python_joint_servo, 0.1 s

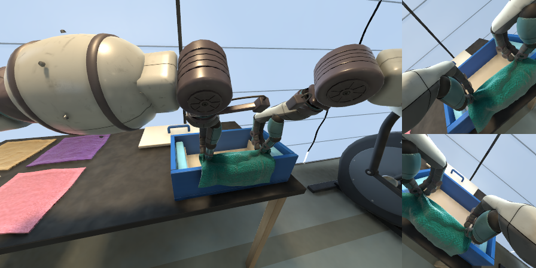R joints 12 107 41 135 82 -66 53, 594 -290 160, -1 -1 -100, 99 13 -1, 0, tips 23 52 151, 31 71 154, 7 68 152. L joints 139 24 -82 124 69 -95 88, 599 -106 159, -1 1 -100, -98 19 1, 1, tips 22 -50 151, 31 -72 154, 6 -71 153. Torso joints 254. Base. Head -11 29. Camera 275 -18 408, 86 -17 -48, -20 -98 0
right.servo_j([0.208, 1.859, 0.722, 2.356, 1.437, -1.148, 0.924])
right.gripper.move(0.000)
right.move_thumb(0.023, 0.052, 0.151)
right.move_index(0.031, 0.071, 0.154)
right.move_middle(0.007, 0.068, 0.152)
left.servo_j([2.423, 0.413, -1.424, 2.166, 1.209, -1.654, 1.534])
left.gripper.move(0.001)
left.move_thumb(0.022, -0.050, 0.151)
left.move_index(0.031, -0.072, 0.154)
left.move_middle(0.006, -0.071, 0.153)
torso.move(0.254)
base.move(0.000, 0.000, 0.000)
head.move(-0.200, 0.499)

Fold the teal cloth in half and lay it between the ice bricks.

right.servo_j([0.170, 1.885, 0.708, 2.332, 1.403, -1.101, 0.936])
right.move_thumb(0.025, 0.076, 0.140)
right.move_index(0.029, 0.051, 0.146)
right.move_middle(0.007, 0.061, 0.149)
left.servo_j([2.399, 0.419, -1.442, 2.145, 1.171, -1.631, 1.511])
left.gripper.move(0.000)
left.move_thumb(0.025, -0.076, 0.139)
left.move_index(0.029, -0.052, 0.146)
left.move_middle(0.006, -0.062, 0.149)
head.move(-0.201, 0.499)
